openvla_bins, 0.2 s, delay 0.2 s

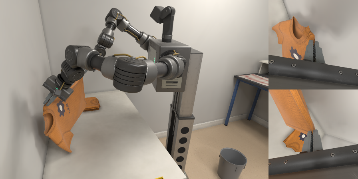R -359 -111 1161, -66 67 34, -75 -63 -21, 4. L -390 58 755, -67 66 33, -74 -64 -21, 3. Base. Camera 730, 2 -92 -39

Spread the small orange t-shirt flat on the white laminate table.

112 124 123 129 117 126 9 131 124 124 128 117 127 0 128 128 128
